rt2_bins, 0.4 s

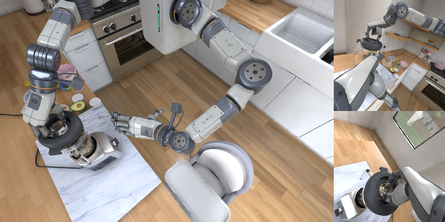R 595 138 1334, 6 -4 -100, 88 47 3, 29, tips 15 22 124, 23 66 126, 5 67 125, -10 43 56, -22 42 51. L 353 237 1303, -34 -78 -52, -86 48 -17, 96, tips 15 37 106, 21 -130 107, 4 -131 108, -12 -131 104, -31 -125 83. Camera 478 535 1825, -34 -38 -86, -77 64 1

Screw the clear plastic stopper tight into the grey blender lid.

0 129 128 123 128 128 128 218 128 128 128 128 128 128 128 128 128 128 128 128 128 128 128 128 128 128 128 128 128 0 128 128 128 128 128 128 128 128 128 128 128 128 128 128 128
